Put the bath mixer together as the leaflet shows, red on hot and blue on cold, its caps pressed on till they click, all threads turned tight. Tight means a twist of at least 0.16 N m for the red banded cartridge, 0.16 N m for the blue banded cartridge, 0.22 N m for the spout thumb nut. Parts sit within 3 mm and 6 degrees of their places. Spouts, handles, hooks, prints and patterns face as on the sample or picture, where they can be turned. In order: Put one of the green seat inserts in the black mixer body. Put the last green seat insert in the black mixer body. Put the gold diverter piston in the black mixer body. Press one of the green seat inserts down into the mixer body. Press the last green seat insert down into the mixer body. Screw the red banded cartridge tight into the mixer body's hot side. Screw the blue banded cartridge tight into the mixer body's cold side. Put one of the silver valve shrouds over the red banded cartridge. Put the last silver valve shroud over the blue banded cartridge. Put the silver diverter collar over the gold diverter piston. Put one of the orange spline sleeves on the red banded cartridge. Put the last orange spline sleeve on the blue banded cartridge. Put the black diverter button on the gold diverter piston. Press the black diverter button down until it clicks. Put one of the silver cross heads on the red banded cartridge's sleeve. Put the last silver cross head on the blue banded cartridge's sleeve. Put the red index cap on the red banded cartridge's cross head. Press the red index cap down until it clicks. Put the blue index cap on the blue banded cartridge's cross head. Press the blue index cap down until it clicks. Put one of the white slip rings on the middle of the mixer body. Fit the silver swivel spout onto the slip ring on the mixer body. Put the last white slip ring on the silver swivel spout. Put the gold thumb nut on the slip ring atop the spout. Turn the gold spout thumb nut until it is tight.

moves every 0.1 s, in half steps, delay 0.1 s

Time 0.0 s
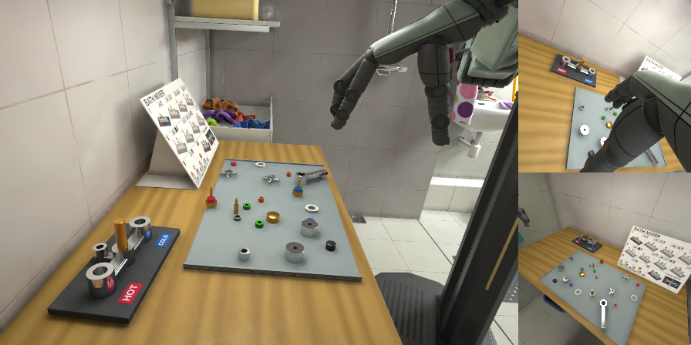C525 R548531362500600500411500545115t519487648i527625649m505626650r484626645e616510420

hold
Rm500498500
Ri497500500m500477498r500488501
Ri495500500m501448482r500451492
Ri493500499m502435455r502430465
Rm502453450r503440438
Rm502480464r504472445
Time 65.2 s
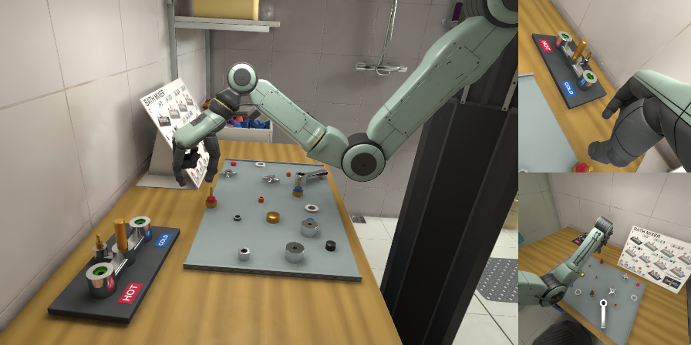C525 R466587428499600499411499455028t519524649i519588650m508552589r486549579e566570432

R530528541500506498500
R516530521
R507520507502502500500
R500506502502502500500
hold
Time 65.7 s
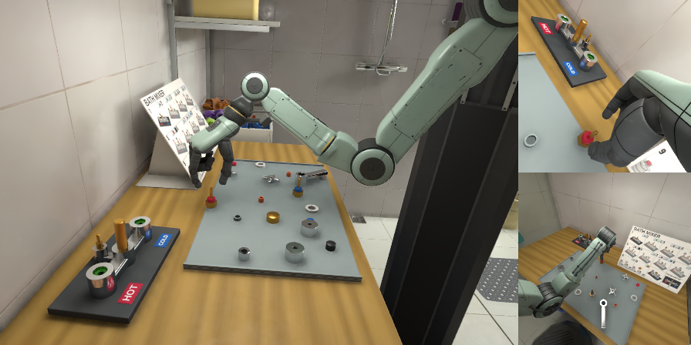C525 R473593438500600500409500459028t519523649i519588650m508552589r486549579e574573435

hold
R502520500t500506500i500496500
R502540500t500507500i500494500
R502548500t500507500i501494500
R500544500t500505500i501494500
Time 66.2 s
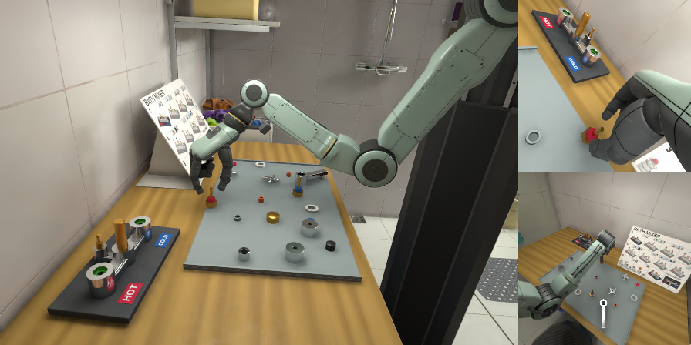C525 R474599438500600500409500460020t519529649i520584650m508552589r486549579e575574434

R500532500t500505500i501494500
R500518500t500505500i500494500
Rt500505500i500494500
Rt500505500i501494500
Rt500501500i501494500
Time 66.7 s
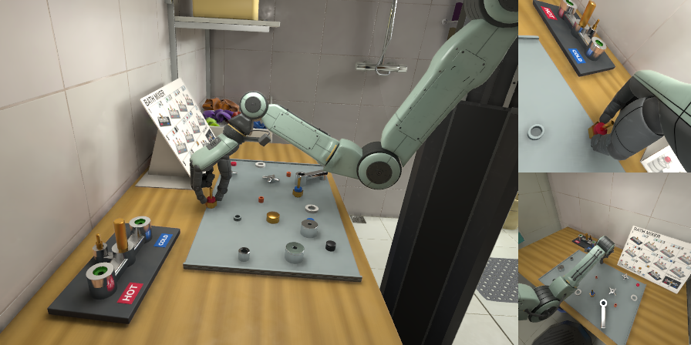C525 R473605438500600500409500460010t520536649i521576651m508552589r486549579e578575434

Rt500505498i501495498
Rt501507498i501494498m500500497r500500498
Rt501508498m500499496r500500496
Rt501510498i501492498
Rt501511498i501491498m500500496r500500497
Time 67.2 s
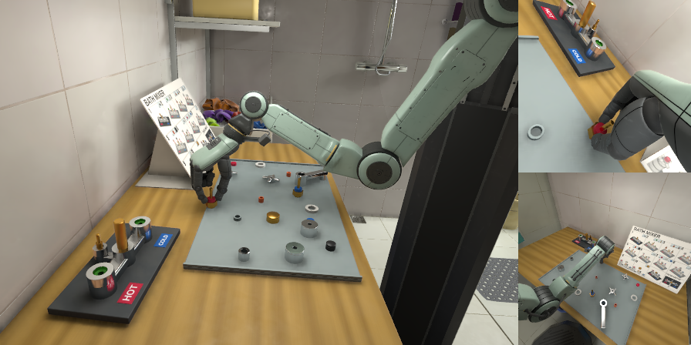C525 R473605438500600500409500460007t520537649i521574650m508552586r486549576e578575434

R500498500t501511497i501490497m500500496r500500497
R500484500
R498466498t501512497i502488497m500500496r500501497
R493450487500498500500t501513496i502487496m500500496r500501497
R487440469
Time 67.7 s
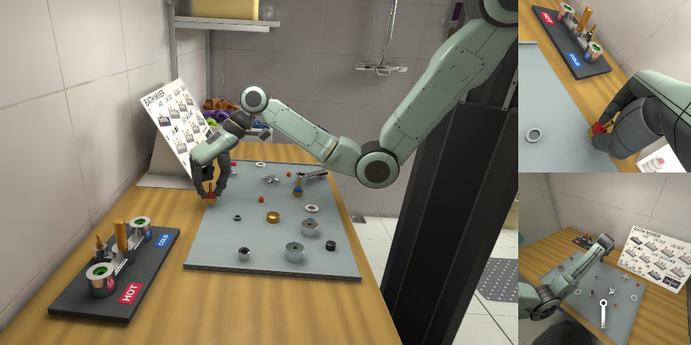C525 R473600438500600500409500460006t519538649i521574650m508552581r486549572e577575434

R475442444500498500500t502514496m500501497r500501497
R465452425
R460464413500496500500
R459470409m500501498r500501498
R459472409500498500500
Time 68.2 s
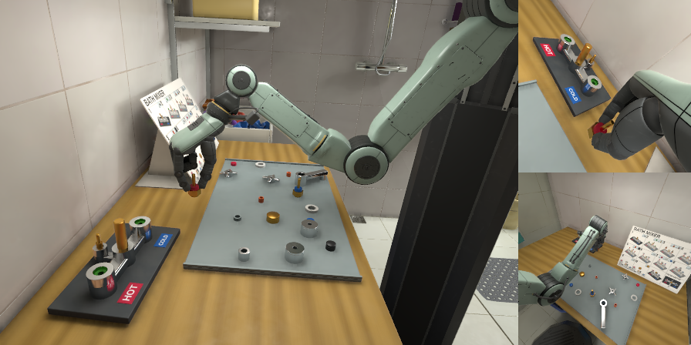C525 R465587419500600500410500457006t519538649i521573650m508553577r486551569e567570429

R459472409498498500500
R460474411498496500500
R460474411
R458472412500498502500
R457472410500496502500
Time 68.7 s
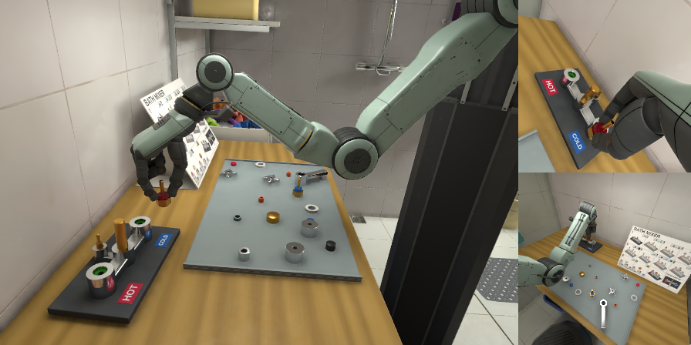C525 R453580394501600500411501455007t519538649i521573650m508554576r486552567e555563419

R459472409
R459472409498498502500
R459478409498498502500
R460488411500498502500
R465520425500496502500
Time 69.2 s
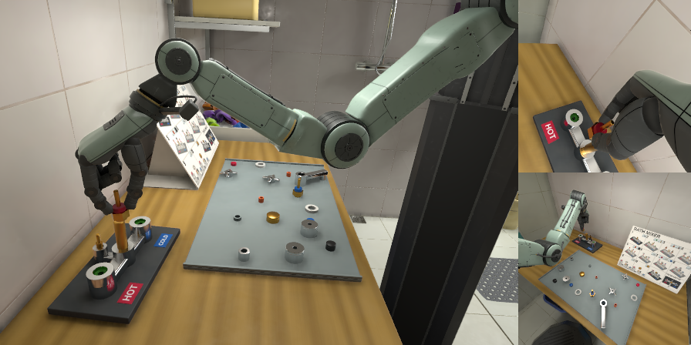C525 R443574372501600500412501453007t519538649i521573650m508554576r486552567e544551407

R473554442
R485570469498498502500
R495566490498498502500
R500550502
R502532504
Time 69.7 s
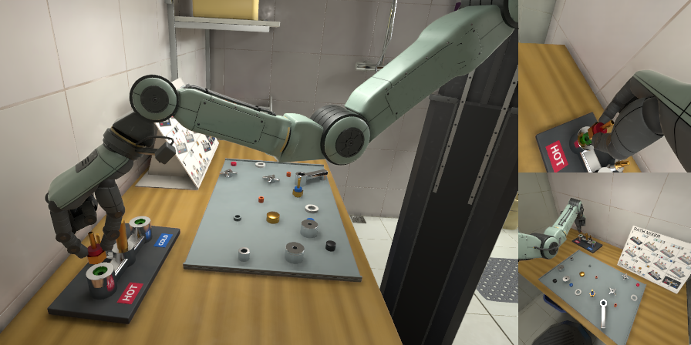C525 R437587358501600500413501450007t519538649i521573650m508554576r486552567e541547401

R500516502
hold
hold
hold
R502502502498500502500
R504504502497500506500
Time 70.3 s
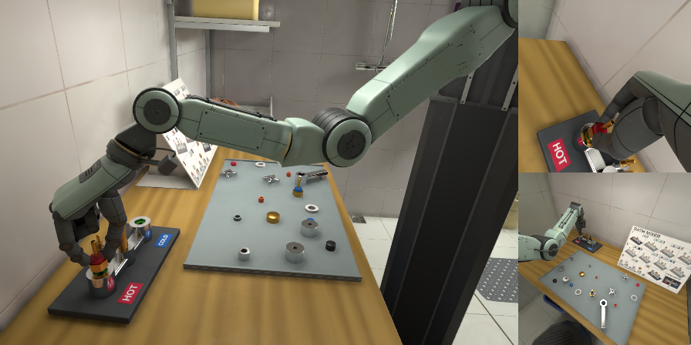C525 R437591359500600500413500451007t519538649i521573650m508554576r486552567e542548402

R502506502
R502506500
R500504500t503514496
hold
hold
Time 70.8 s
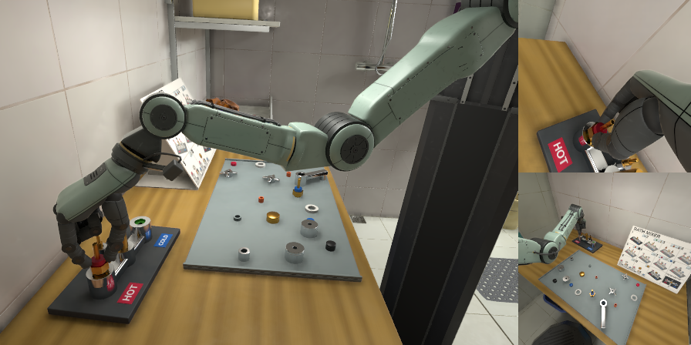C525 R437592359497600498413497451007t519538649i521573650m508554576r486552567e544551402

R500502500t501512497i502488497m500500501r500500501
Rt500500499i500500499m500500502r500499502
Rt499495500i500505500m500500503r500499503
Rt496496500i504504500m500500503r500499503
Rt490500500i510500500m500500503
Rt486505500i514495500r500500502
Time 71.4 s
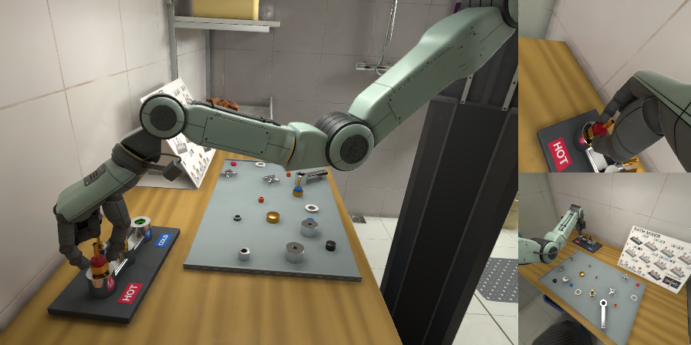C525 R437592359497600498413497451013t517534648i523577650m508554579r486550570e544551402

Rt487508500i512492500m500500502
Rt494509500i505492500m500500502r500500502
Rt504511499i498489498
Rt510513499i493487496
Rt513509500m500500501r500500501
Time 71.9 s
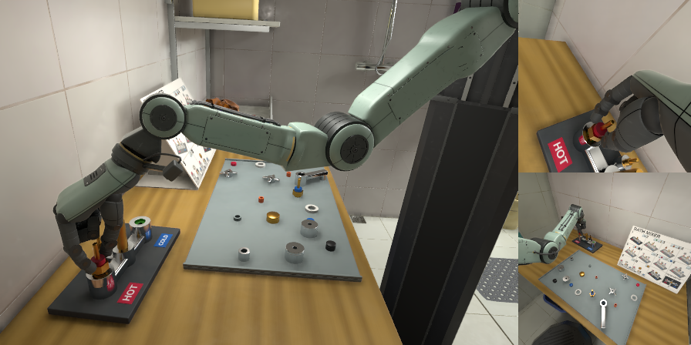C525 R437592359497600498413497451000t505544648i536567650m508554582r486550573e544551402

Rt512507500
Rt512506499i495491497
Rt512507498i494491496m500500501
Rt513508497
Ri494490495
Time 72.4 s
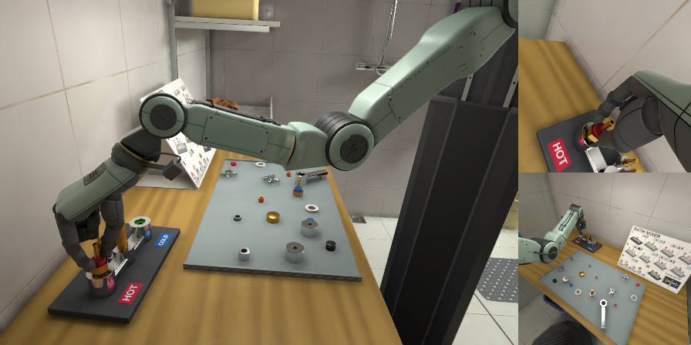C525 R437592359497600498413497451000t509543649i531569651m508554583r486550574e544550402

Rt513510496i495489495
Rt512512496i495488495
Rt511513496r500500501
Rt505499500i497500500
Rt503497500i498503500
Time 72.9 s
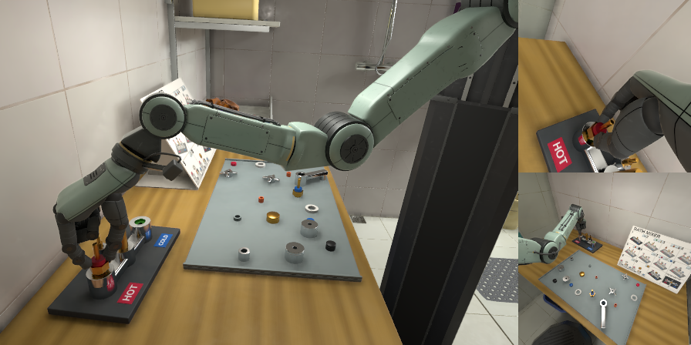C525 R437592359497600498413497451006t517538649i523573650m508554583r486550574e544550402

Rt502495500i499505500
Rt499497500i501503500
Rt493499500i507501500
Rt487504500i512496500
Rt486508500i514493500
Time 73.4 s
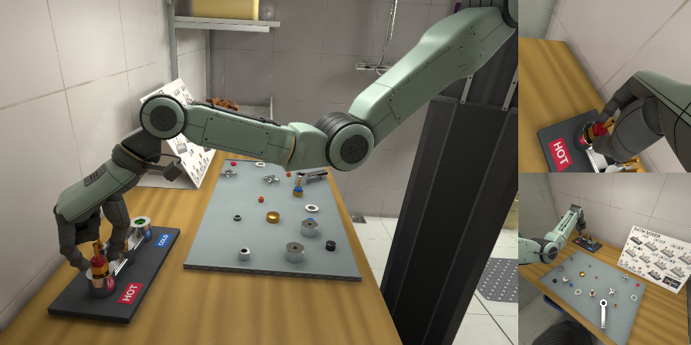C525 R437592359497600498413497451013t517534649i524577651m508554583r486550574e544551402

Rt491509500i508492500
Rt500510499i501490498
Rt508512499i494487497
Rt512513498i493486496
Rt513508499i495491497
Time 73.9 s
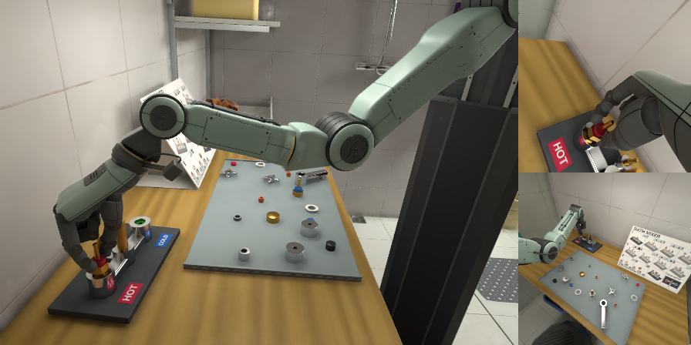C525 R437592359497600498413497451000t505545649i534567650m508554583r486550574e544551402

Ri495491496
Rt513507499
Rt513508498i494491496
Rt513509497i494490495
Rt514510496i494489495
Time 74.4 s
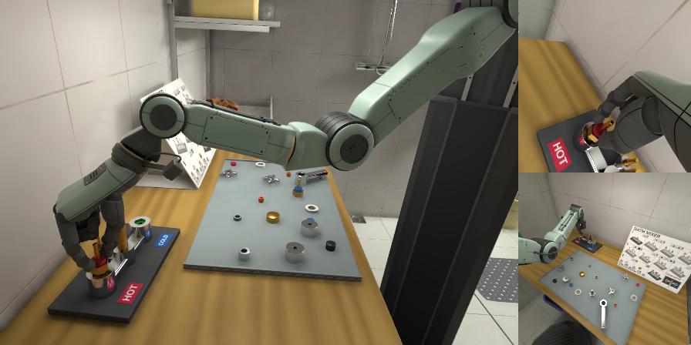C525 R437592359497600498413497451000t509542649i531569651m508554583r486550574e544550402

Rt513512496i495488495
Rt512513496i496488496
Rt510514496
Rt504498500i498501500
Rt502495500i500504500
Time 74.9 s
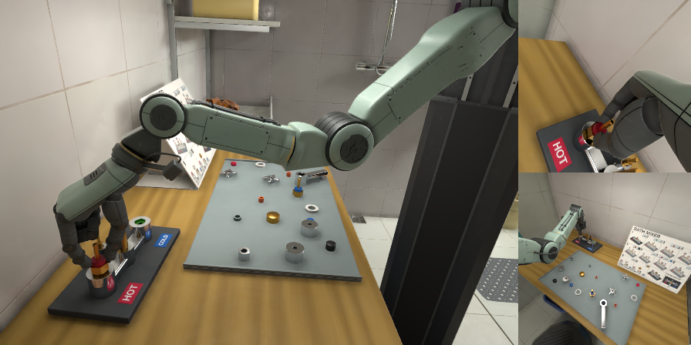C525 R437592359497600498413497451006t518538649i522573651m508554583r486550574e544550402

Rt500495500i500504500
Rt496498500i505502500
Rt489502500i510498500
Rt486507500i514494500
Rt487508499i511493499
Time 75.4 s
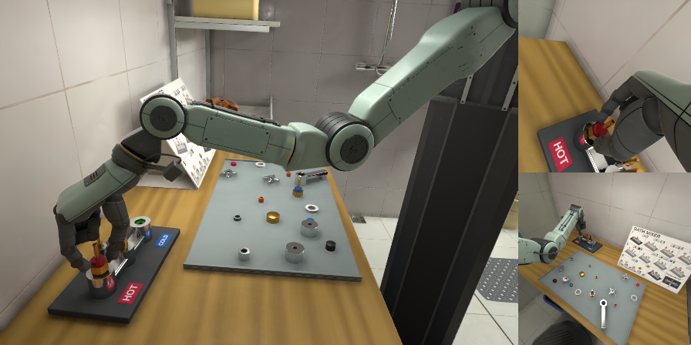C525 R437592359497600498413497451012t514534649i527577651m508554583r486550574e544551402

Rt496509499i504491498
Rt505511499i496489497
Rt511513499i493487497
Rt512508500i494490498
Rt512507499i495491497
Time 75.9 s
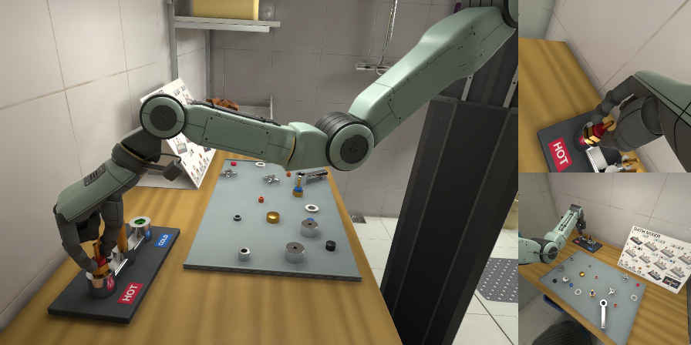C525 R437592359497600498413497451000t506545649i534567650m508554583r486550574e544551402

Rt512507499
Rt512509498i495491496
Rt513510497i495491495
Rt513510496i494490495
Rt513511496i494489495
